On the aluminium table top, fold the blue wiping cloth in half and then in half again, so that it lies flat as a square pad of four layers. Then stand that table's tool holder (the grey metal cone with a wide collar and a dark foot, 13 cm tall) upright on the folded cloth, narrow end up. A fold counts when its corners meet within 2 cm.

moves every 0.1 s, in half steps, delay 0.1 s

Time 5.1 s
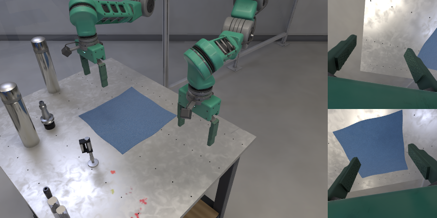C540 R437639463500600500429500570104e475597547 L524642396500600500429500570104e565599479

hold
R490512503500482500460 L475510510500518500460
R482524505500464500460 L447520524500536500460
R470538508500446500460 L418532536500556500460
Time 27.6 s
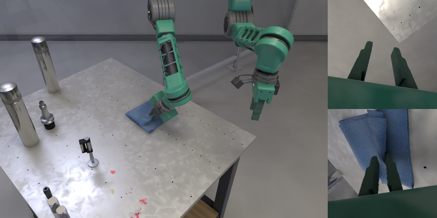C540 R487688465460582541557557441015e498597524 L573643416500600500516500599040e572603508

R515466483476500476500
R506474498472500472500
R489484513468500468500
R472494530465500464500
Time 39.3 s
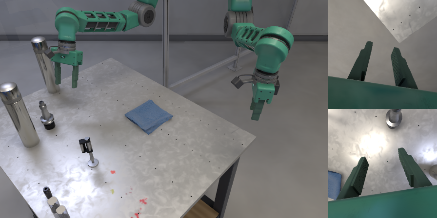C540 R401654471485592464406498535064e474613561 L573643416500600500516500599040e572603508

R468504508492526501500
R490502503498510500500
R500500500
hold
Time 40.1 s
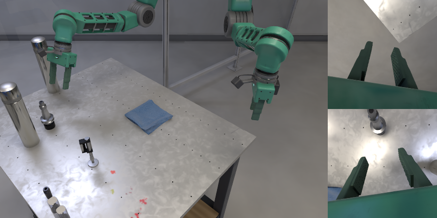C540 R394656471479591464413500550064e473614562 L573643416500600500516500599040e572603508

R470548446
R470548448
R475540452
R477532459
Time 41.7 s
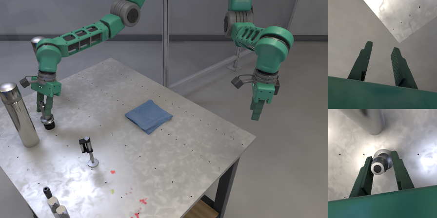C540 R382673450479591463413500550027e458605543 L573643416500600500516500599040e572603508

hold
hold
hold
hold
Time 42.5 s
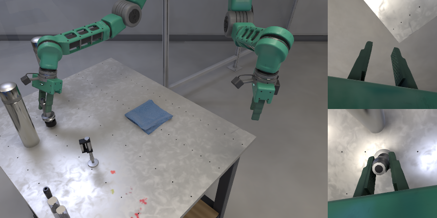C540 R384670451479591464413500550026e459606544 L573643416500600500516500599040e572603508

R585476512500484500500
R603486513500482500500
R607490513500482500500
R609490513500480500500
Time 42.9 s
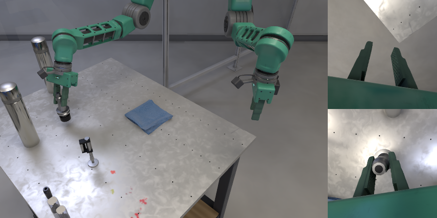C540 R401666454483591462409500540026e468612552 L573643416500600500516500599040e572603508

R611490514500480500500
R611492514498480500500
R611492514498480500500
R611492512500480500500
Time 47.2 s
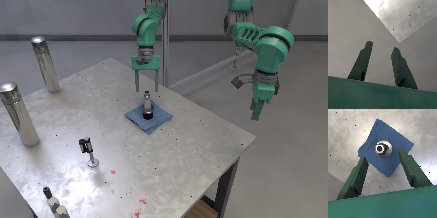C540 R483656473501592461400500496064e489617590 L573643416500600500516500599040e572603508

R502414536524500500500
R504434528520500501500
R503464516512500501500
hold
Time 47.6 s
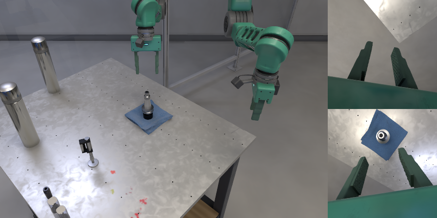C540 R484642479501596472400500496064e489615585 L573643416500600500516500599040e572603508

hold
hold
R500500500
hold
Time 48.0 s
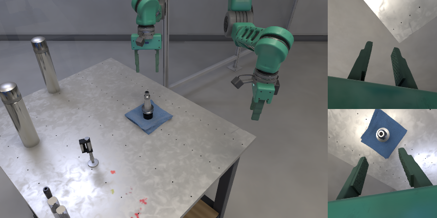C540 R484642479501596474400500496064e489615584 L573643416500600500516500599040e572603508

hold
hold
hold
hold
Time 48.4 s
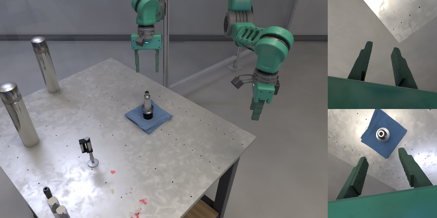C540 R484642479501596474400500496064e489615584 L573643416500600500516500599040e572603508

hold
hold
hold
hold
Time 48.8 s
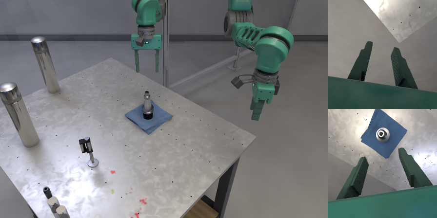C540 R484642479501596474400500496064e489615584 L573643416500600500516500599040e572603508

done
